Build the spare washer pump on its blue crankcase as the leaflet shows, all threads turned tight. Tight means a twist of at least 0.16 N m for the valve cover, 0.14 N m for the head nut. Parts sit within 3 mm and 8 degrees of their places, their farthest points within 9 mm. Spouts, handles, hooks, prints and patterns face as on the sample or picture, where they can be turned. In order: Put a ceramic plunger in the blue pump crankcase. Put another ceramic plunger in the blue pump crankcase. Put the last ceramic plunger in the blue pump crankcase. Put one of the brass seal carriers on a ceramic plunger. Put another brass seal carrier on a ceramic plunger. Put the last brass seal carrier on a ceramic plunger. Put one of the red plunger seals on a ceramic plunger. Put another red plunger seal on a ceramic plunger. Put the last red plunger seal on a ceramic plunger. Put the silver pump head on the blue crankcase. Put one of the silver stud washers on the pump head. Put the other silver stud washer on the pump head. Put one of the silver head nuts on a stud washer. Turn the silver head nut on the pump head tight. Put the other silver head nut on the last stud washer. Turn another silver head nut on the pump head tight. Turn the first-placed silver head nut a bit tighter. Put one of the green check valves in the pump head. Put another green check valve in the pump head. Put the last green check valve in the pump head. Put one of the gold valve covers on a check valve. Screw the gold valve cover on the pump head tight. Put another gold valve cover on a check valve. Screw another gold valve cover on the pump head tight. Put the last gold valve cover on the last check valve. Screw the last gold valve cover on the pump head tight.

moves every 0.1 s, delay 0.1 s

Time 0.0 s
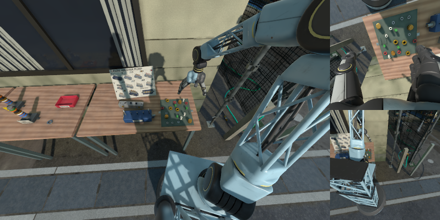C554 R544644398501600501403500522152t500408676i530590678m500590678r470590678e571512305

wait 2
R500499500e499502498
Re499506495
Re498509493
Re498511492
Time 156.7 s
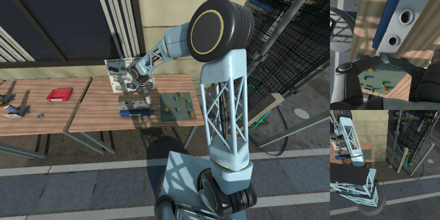C554 R459664391500600500441500581020t500477658i530625657m500520660r470625657e530528330

R500500499500450501500t500505500m500495500
R500500500500451501500m500495500e519509516
R499500500500465500500m500495500
R500500500500483500500t500503501m500495500
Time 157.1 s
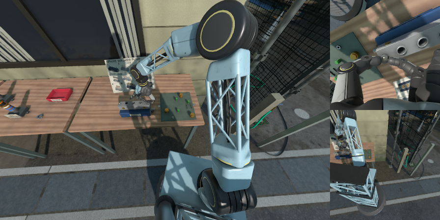C554 R459665391500600500403500525012t500481658i530625657m500516660r470625657e537531335

R499500499500512500500t500503501m500495500
R501500500499536500500t500504500m500499500
R501500500499549500500t500504500
R501500501500552499500t500499500m500497499
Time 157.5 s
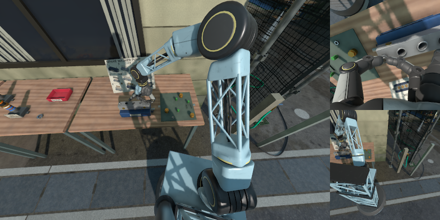C554 R459665391500600500416500554006t500485658i530625657m500514661r470625657e533529332

R501501500500552499500t500500499i500497502m500493497r500498502
R501501500500551499500t500502498i500493506m500490495r500494505
R502500500500551500500i500493506m500489494r500493506e486495489
R502500499500551500500t500504498i500492506r500493506
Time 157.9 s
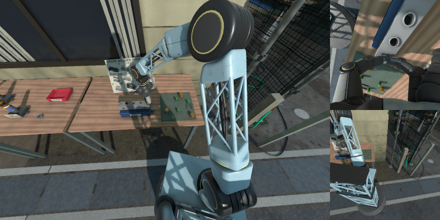C554 R459665391500600500465500594006t500484658i530621660m500514661r470621660e526527327

R502500499500552499500i500492506r500492506
R501500499500551499500i500492506r500492506
R500500499500551499500i500492505r500492506
R500500499500551500500i500492505r500492505
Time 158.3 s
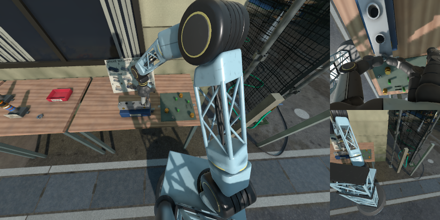C554 R459665391500600500536500593006t500484658i530611667m500513661r470612667e519525322

R500501499500551499500i500492505r500494504
R500501499501551499500i500492505r500497502
R500501499501552499500i500492504r500497502
R500500499500552499500i500495502r500498501e485500489
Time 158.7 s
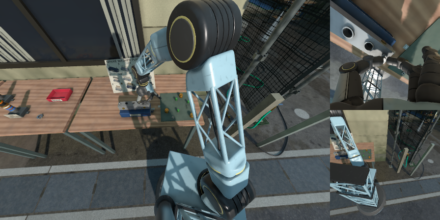C554 R460665391500600500589500546006t500484658i530601674m500513661r470606671e512524317

R500500499500551499500i500497501r500499500
R500501500500551499500i500497501
R500500500500543500500t500502499i500499501m500495497r500501500
R500500500500529500500t500500501i500501500m500500501
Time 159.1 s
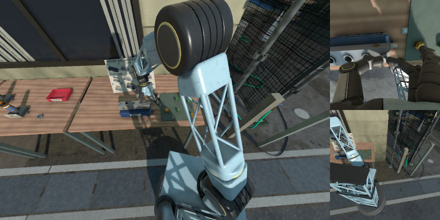C554 R460665390500600500597500476006t500484658i530596675m500513661r470604672e506524313

R500500501500504500500t500499500m500501500r500499501
R500501501500475500500
R501501501500455500500t500498500m500501500r500499500
R501500500500448500500t500497500m500502499r500502499
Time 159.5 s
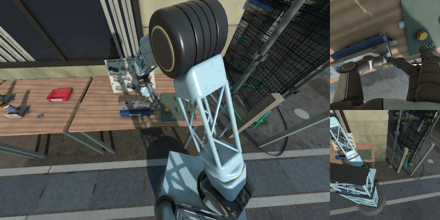C554 R460665391500600500600500492007t500484657i530598675m500514661r470602674e508524314

R500500500500448500500t500493501i500502499m500505500
R499500501500448501500t500491500i500514492m500506499r500514491
R499500501500448501500t500492501i500520488r500512492
R500500500500448501500i500520487r500516488
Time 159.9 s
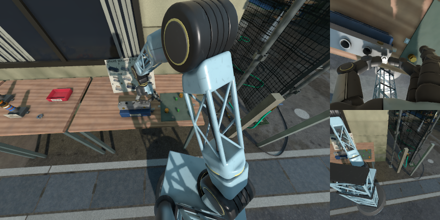C554 R459665391500600500585500553018t500477657i530606671m500519661r470608670e514524319

R500500500500448501500t500501501e520502514
R500500500500448500500t500503500i500507494r500509493
R500499500500449500500i500505496
R499500499500449501500r500505495
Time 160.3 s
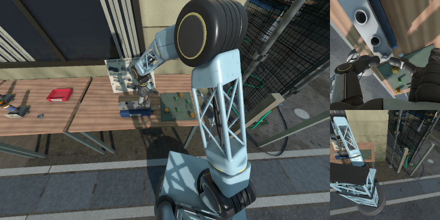C554 R459665391500600500527499596021t500477658i530622660m500520660r470621661e521525324

R499500500499449501500i500502498
R500500500499449500500
R499499500500449500500i500502498
R500500499500448501500i500503497
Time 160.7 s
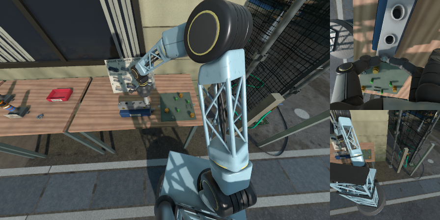C554 R459665391500600500449500586020t500477658i530622659m500520660r470624657e528527329

R500500499500448501500t500503500i500503497m500497500e521508516
R500500500500449501500t500505500m500495500
R499499499500453501500m500495500
R500500499500467500500t500504500i500503497m500495500
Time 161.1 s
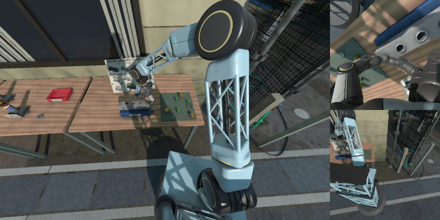C554 R458665391500600500405499531012t500481658i530622660m500517660r470625657e536530335

R500500500500488500500t500503500m500495500
R500500500500517500500t500503500m500495500
R501500501500539500500t500504500m500499500
R501500500500550499500t500504500
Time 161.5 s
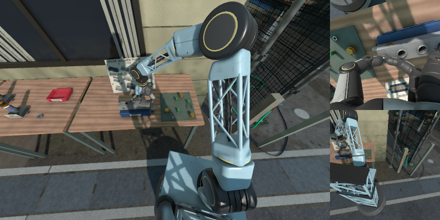C554 R458665391500600500406500535006t500484658i530621660m500513661r470625657e534530333

R501501500499552499500t500500499m500497498
R501501500500552500500t500500498i500502498m500492496r500497503
R501501501500551500500t500502498i500498502m500489495r500494505
R501500500500551499500t500503498i500494505m500489494r500493506
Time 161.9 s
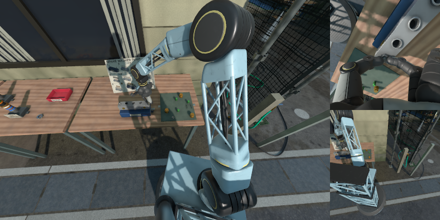C554 R459665391500600500453500588007t500484657i530620661m500514661r470623658e527527328

R501500499500551499500i500492506r500492506e485496489
R500500499500551499500i500492506r500492506
R500500499500551500500t500504498i500494504m500491495r500492506
R500500499500551500500i500494504r500492505
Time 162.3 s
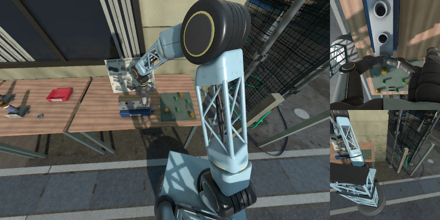C554 R459665391500600499523501597006t500484657i530612667m500513661r470614665e520525324

R500500499501551499500i500495503r500492505
R500500499500551499500i500494503r500492505
R500500499500551499500i500495503r500492505
R500500499500551500500i500495503r500492504
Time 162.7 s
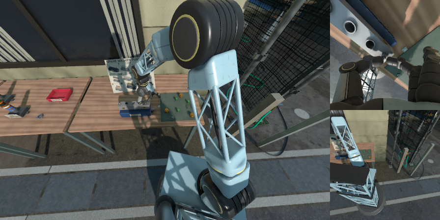C554 R460665391500600499582501558006t500484657i530605672m500513661r470604672e514524318

R499500499501551499500i500495503r500493503
R499500500500551499500
R500500500500550499500t500503498i500499500r500497501
R500500500500540500500t500501499m500496498r500500501
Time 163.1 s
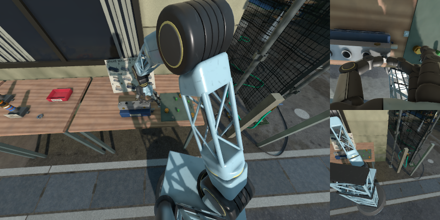C554 R460665390500600500599500490006t500484657i530600675m500513661r470596675e507524314

R500500500500526499500t500499500i500502499m500501500r500502499
R500500501500512499500
Rt500499500
Rt500498500m500502500
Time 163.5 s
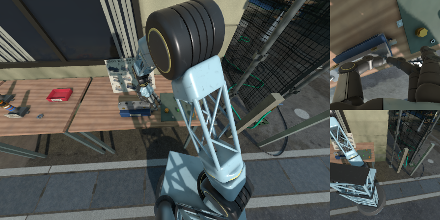C554 R459665390500600500591500458007t500484657i530602674m500514661r470597675e504524312

Rt500497500m500503500
Rt500494500i500508495m500506499r500510495
Ri500514491r500518489
Rt500494501i500518488r500519488
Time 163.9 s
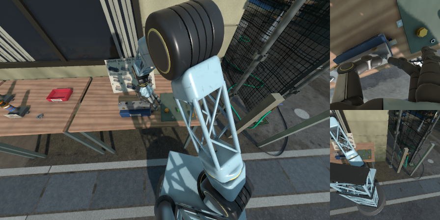C554 R459665390500600500591500459017t500479657i530608670m500519660r470607670e504524312

R500500499500498500500t500498501i500513490r500516489
R501500500500482501500t500500501i500509492
R501500500500464501500t500501500i500506495r500506495e516499510
R501499501500452501500
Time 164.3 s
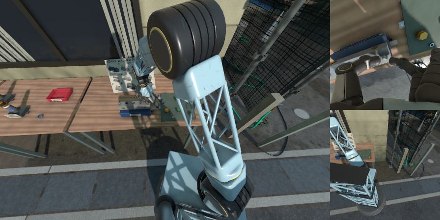C554 R460665390500600500598500481020t500477658i530623659m500520660r470623659e507524314

R500499501500449500500
R500499501500449500500r500503497
R500500501500450501500r500503497
R500500501500450501500
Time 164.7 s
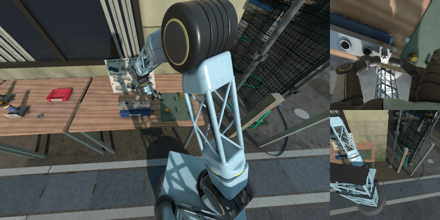C554 R459665391500600500586500550020t500477658i530625657m500520660r470622659e513524318

R500500500500449501500
R500500500500449500500
R500500500500450500500r500504496
R499500500500450501500
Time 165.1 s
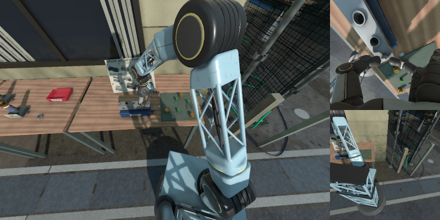C554 R459665391500600500532500595020t500477658i530625657m500520660r470622659e519525323

R499500500499450501500e520505515
R500500500499450501500
R500500500500450501500
R499500499500449501500
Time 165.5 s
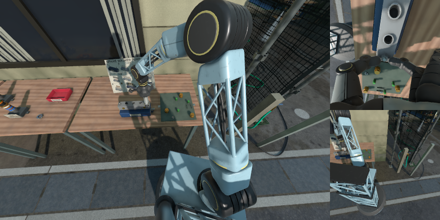C554 R459665391500600500463500593020t500477658i530625657m500520660r470622659e527527328

R500500499500449500500
R500500500500450500500t500502500m500498500r500502498
R500499499500450501500t500505500m500495500
R500499499500452501500m500495500
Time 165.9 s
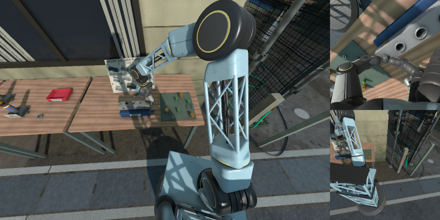C554 R459665391500600500407500537014t500480658i530625657m500517660r470621660e534529333

R500500499500466500500t500504500m500495500r500503497
R500501500500486500500t500503500m500495500
R500500500500515500500t500503500m500499500e497499498
R501500500500538500500t500503500
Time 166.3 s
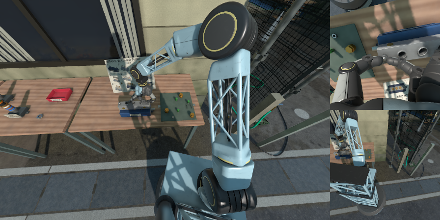C554 R459665391500600500405500532007t500484658i530625657m500514661r470620661e536531335

R501500501500550500500t500504500m500501499
R500500500500552499500
R501500501500552499500t500499500m500498499
R500500501500551500500t500500499i500499501m500494497r500503497
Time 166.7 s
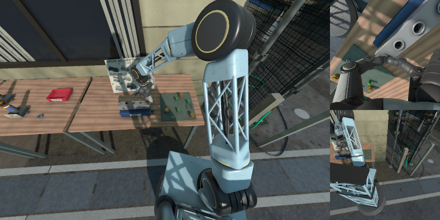C554 R459665391500600500442500582007t500486658i530625657m500516660r470620661e529528329

R501501500500551500500t500502498i500495504m500491496r500499501
R501501500500551500500t500504497i500491508m500492496r500495504
R501500500500552499500t500503498m500495498r500493505
R501500500500552499500t500504499i500492506r500492506e485496489
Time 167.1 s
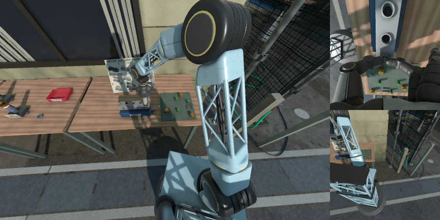C554 R459665391500600500511500599003t500485657i530617663m500511658r470615665e522525324

R501500500500551499500i500492506r500492505
R501500500500551500500t500504498i500492505m500494497r500492505
R501501500500551500500i500493505r500494504
R501501500500551499500i500495503r500493504
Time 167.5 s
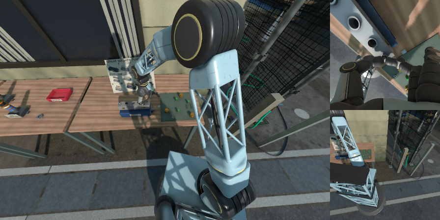C554 R459665391499600499580501560003t500485657i530608670m500511659r470606671e516524320

R501501499500551499500t500505498i500495503
R501501500500552499500i500499501r500497501
R501501499500552499500i500498501r500497501
R501501500500551499500r500497501
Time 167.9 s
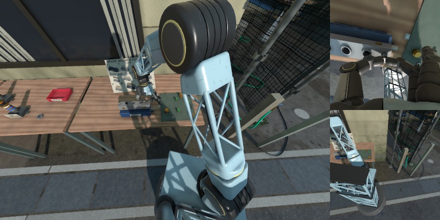C554 R459665390499600500600501501003t500485658i530605672m500511659r470600674e508524315

R501501500500542499500t500502499i500499500m500497499r500499501
R501501500500527499500t500499500i500501499m500501500r500502499
R501501500500500499500i500502499r500502499
R502501500500472500500t500499500e512499508
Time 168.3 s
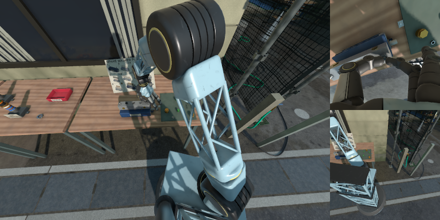C554 R459665390500600500595500469003t500485657i530605672m500512659r470601674e504524312

R501501500500454500500t500498500m500502500
R501500501500448501500t500497500m500502500
R500501500500447501500t500494500i500502499m500506500r500503499
R500500501500448501500t500492501i500511493m500506501r500513492
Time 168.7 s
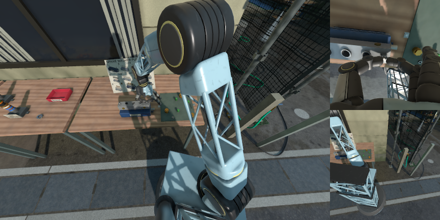C554 R460665391500600500595500530008t500482657i530606672m500514659r470602673e511524317

R500500500500448500500t500492501i500511492m500506501r500516490
R499500500500448500500i500509493r500516488
R499500500500448501500t500499501i500509492r500511491
R500499501500449501500t500502501i500509493r500505496
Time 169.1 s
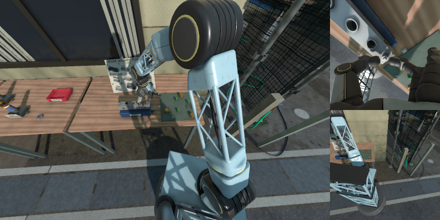C554 R459665391500600500550500586021t500475658i530617663m500520660r470618663e518525321

R500500500500449501500t500502500i500507494r500503497
R499500500500449500500r500504497e520505515
R500500500500448500500t500501500r500505496
R500500500500448501500i500501499r500508493
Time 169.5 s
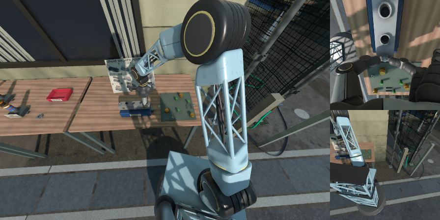C554 R459665391500600501471500596019t500477658i530624657m500520660r470621660e525526327

R499500499499449501500r500505496
R499500499500449500500r500502498
R500500500500449500500t500503500m500497500
R500499499500448501500t500505500m500496500
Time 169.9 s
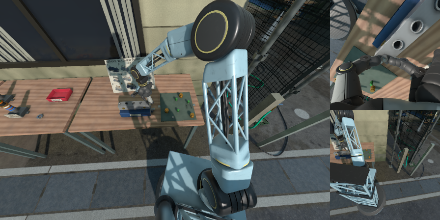C554 R459665391500600500420500560018t500478658i530624657m500519660r470624657e532529332

R500499499500453501500m500496500
R500500500500469500500t500504500m500495500
R500500500500491500500t500499500
R499500500500520500500m500500501
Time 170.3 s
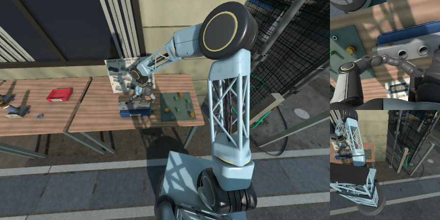C554 R459665391500600500402500522011t500481658i530624657m500515660r470625657e537531335

R500501500500541500500t500502498i500499501m500498498r500499501
R500500500500551499500t500505498i500494505m500494497r500494505
R501500501499552499500t500506497i500493506m500492496r500493506
R501500501500551500500i500492506r500492506e485495489
